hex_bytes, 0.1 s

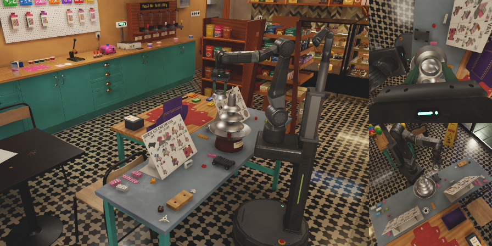R 224 610 1861, 0 100 -1, -93 0 37, 57. Base. Camera 1093, 0 41 91, 100 0 0

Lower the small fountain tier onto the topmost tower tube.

6C57B675B800800800930800800800
